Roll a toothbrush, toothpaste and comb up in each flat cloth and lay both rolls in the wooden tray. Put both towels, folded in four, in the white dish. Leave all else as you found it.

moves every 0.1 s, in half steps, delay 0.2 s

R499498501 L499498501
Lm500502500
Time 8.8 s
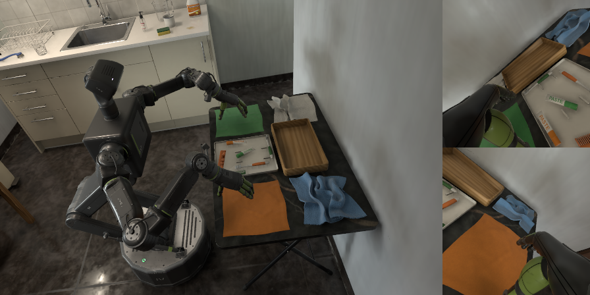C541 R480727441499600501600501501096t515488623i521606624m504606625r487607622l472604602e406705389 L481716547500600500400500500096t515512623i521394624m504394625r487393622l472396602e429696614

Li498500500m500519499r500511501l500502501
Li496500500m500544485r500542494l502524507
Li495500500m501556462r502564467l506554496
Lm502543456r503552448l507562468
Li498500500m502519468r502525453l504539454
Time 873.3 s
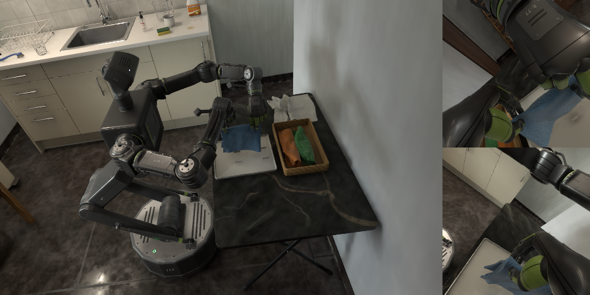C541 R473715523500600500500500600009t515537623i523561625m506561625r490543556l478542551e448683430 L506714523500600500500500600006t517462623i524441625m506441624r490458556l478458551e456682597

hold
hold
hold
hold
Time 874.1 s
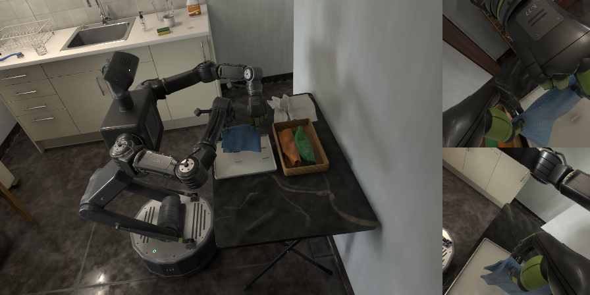C541 R473715523500600500500500600009t515537623i523561625m506561625r490543556l478542551e448683430 L506714523500600500500500600006t517462623i524441625m506441624r490458556l478458551e456682597

hold
hold
hold
hold
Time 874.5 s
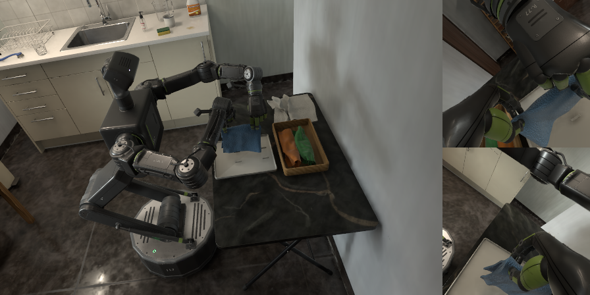C541 R473715523500600500500500600009t515537623i523561625m506561625r490543556l478542551e448683430 L506714523500600500500500600006t517462623i524441625m506441624r490458556l478458551e456682597

hold
hold
R499500504 L499498504
R498506523 L499506524
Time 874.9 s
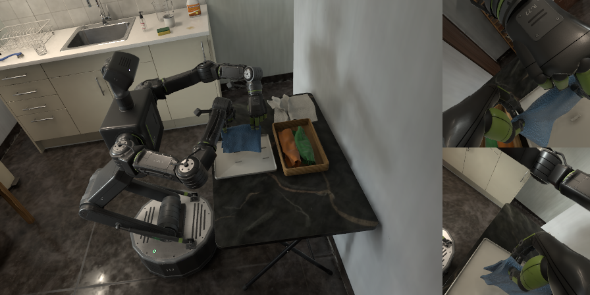C541 R473715523500600500500500600009t515537623i523561625m506561625r490543556l478542551e448683430 L506714523500600500500500600006t517462623i524441625m506441624r490458556l478458551e456682597

R497512541500498500500 L499514545500498500500
R497516544 L500516550
R497516538500498500500 L500514541500498500500
R496514524500498500500 L498514526500498500500
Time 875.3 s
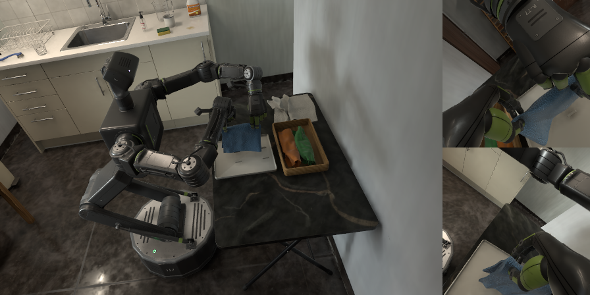C541 R473717529500600500499500600009t516537623i523561625m506561625r490543556l478542551e451684436 L506716529500600500499500600006t517462623i524441625m506441624r490458556l478458551e454684603

R496514513500498500500 L498514514500498500500
R497514500500498500500 L499512501500498500500
R497512489500498500500 L500512492
R497510480 L498512482
